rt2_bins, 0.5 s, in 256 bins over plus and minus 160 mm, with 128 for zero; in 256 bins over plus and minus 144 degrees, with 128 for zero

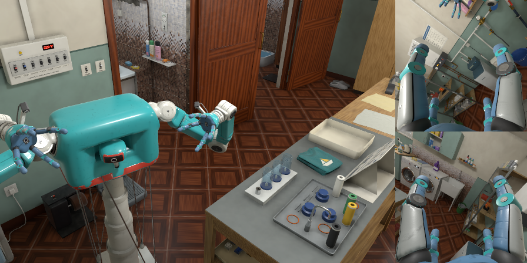R 415 -290 1491, 90 44 -7, 39 -86 -33, 126, tips 0 -73 123, 72 0 123, 0 72 123, -72 0 123. L 369 227 1351, 30 -95 -7, -94 -29 -16, 126, tips 0 73 123, 73 0 123, 0 -73 123, -73 0 123. Base. Camera 1237 -356 1996, -70 48 -52, 56 83 2

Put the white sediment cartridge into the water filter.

0 128 128 128 128 128 128 0 128 128 128 128 128 128 128 128 128 128 128 128 128 128 128 128 128 128 0 128 128 128 128 128 128 128 128 128 128 128 128 164 125 136
